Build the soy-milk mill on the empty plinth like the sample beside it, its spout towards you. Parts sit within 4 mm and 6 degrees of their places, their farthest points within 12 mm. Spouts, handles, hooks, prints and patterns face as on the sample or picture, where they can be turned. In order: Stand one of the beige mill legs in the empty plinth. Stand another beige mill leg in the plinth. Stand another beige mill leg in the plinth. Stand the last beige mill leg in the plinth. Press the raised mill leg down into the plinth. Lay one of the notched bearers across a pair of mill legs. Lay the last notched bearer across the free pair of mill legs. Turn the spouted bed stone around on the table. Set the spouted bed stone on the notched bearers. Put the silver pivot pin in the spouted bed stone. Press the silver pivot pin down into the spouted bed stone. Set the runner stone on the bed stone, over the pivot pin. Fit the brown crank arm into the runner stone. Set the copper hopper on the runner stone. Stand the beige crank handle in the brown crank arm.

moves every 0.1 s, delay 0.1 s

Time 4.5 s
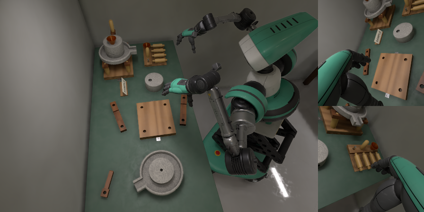C556 R540684480501600499423501564096t515488623i521606624m504606625r487607622l472604602e626660513 L522664374500600499577499436096t515512623i521394624m504394625r487393622l472396602e576672307

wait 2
L496501503500501500500
L489504507500502501500e487504504
L482507512500504501500e478507507
L476510517500506501500e472510510
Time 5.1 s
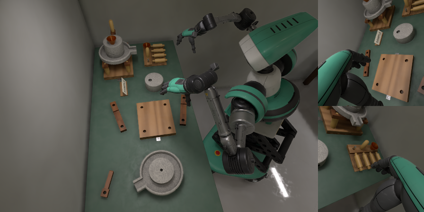C556 R540684480501600499423501564096t515488623i521606624m504606625r487607622l472604602e626660513 L520665376499600499576500435096t515512623i521394624m504394625r487393622l472396602e573672308

L471513524500507501500e466511514
L467517531500508502500e461514519
L466519539499509503500e459514524
L466523546499510503500
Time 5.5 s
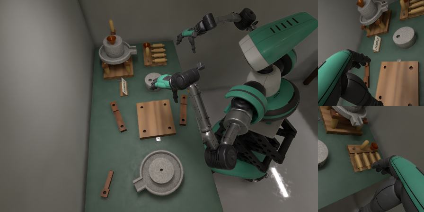C556 R540684480501600499423501564096t515488623i521606624m504606625r487607622l472604602e626660513 L506672389497600499567501426096t515512623i521394624m504394625r487393622l472396602e555678316

L468525553498511504500e457517536
L472526559497511504500e458516539
R501499500 L478526563497511505500e463515544
L485525565496512506500e468514545
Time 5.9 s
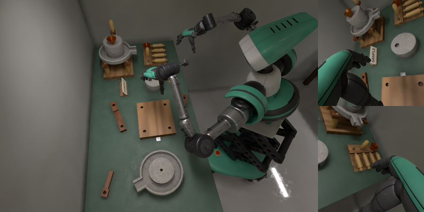C556 R540684480501600499423501564096t515488623i521606624m504606625r487607622l472604602e626660513 L495682409493600497556501417096t515512623i521394624m504394625r487393622l472396602e542684328

L490526565496512506500
L496522561496511507500
L501519555497510507500
L504515547498508506500
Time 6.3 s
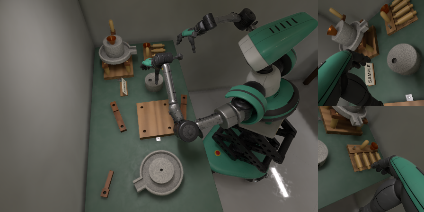C556 R540684480501600499423501564096t515488623i521606624m504606625r487607622l472604602e626660513 L491692434484598493542500409096t515512623i521394624m504394625r487393622l472396602e530689347

L504513538498507505500
L504509528498505504500
L503504517
L502501506500501501500
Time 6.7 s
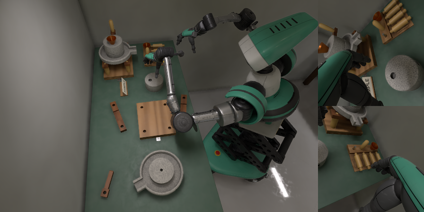C556 R540684480501600499423501564096t515488623i521606624m504606625r487607622l472604602e626660513 L492697449478597491534499406096t515512623i521394624m504394625r487393622l472396602e527691360

hold
hold
hold
R504499505 L502502506500501500500t500498501i500502501m500502500r500502500l500501501
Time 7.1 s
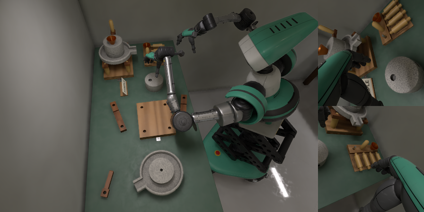C556 R540684480501600499423501564096t515488623i521606624m504606625r487607622l472604602e626660513 L492697449477597491533500406096t515512623i521394624m504394625r487393622l472396602e526692361

R510498511 L503504513t500493501i500507501m500508500r500508500l500505503
R518497521 L505509523500502501500t500489501i500511501m500512500r500512500l500508504
R525496530 L507512532500503502500t500488500i500513500m500512500r500512500l500508504
R531495537 L509516540499505503500t500488500i500511500m500512500r500512500l501508504
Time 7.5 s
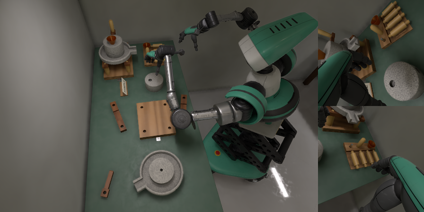C556 R545683486500600499423501564096t515488623i521606624m504606625r487607622l472604602e630661517 L494699456476597492531500405084t515503624i521404626m504403625r488403622l472402606e526692364

R534494540 L509518545499505503500t500488500i500511500m500512500r500512500l501507503
R534494541 L510519547500505502500t500486500i500512500m500512500r500512500l501510502
R534495540 L510519546500505502500t500487500i500512500m500512500r500512500l500512501
R533496539 L509519544500505502500t500497500i500501500m500501500r500506500
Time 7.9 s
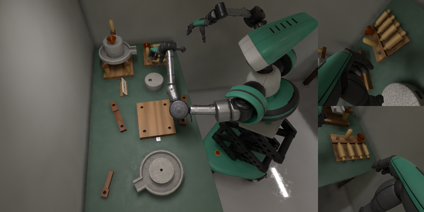C556 R559681503500600499423501564096t515488623i521606624m504606625r487607622l472604602e645664526 L497707474473596493524500403054t515487624i521419625m504418625r488418622l473414610e525695378

R533497539 L509519543500505503500t501483498i500508499m500505499r500505500l499507500
R532498538 L509519542500504503500t500499500i500504500m500504500r500503500l500501500
R531500537 L509520541500504503500t500498500l500503500
R529503534 L508520540500504502500t500495499i500504500m500502500
